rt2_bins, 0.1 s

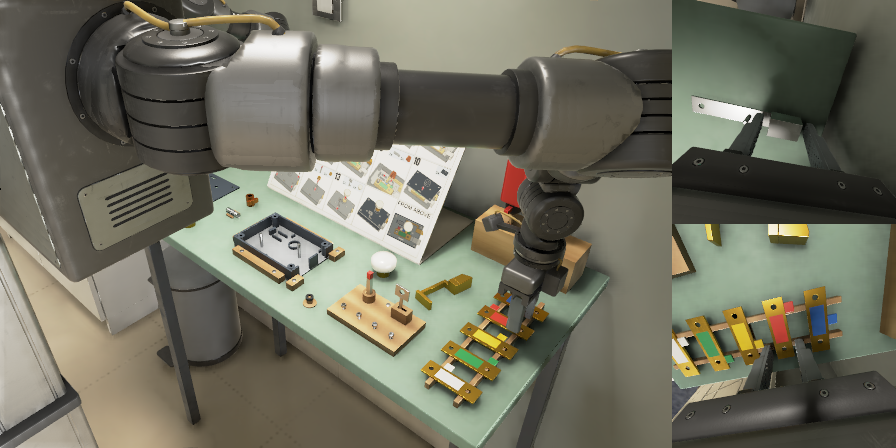R 487 -431 39, 0 0 -100, 100 1 0, 31. L 669 323 18, 0 0 -100, 100 -6 0, 56. Base. Camera -173 -649 659, 60 56 -57, 68 -74 0

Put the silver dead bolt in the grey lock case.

0 128 128 128 128 128 128 182 128 128 128 128 128 128 218 128 128 128
